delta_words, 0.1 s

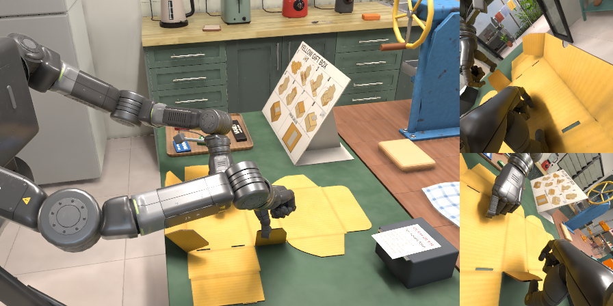R 80 623 771, 20 98 3, 36 -10 93, 25, tips 17 20 105, 16 77 108, 6 44 74, -10 40 66, -22 39 60. L -48 689 944, 1 100 0, -16 0 99, 29, tips 16 -17 107, 16 -77 107, 6 -44 74, -10 -40 66, -21 -39 59. Base. Camera 688, -1 49 87, 100 3 0

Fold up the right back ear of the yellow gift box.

R left 4 down 5 away 25 tipaway 0 open 2t504497500i500500500m500500500r500500500l500500500 L left 2 down 11 away 1 tipleft 1 open 4t499501500i499494503m500500500r500500500l500500500 B500500500
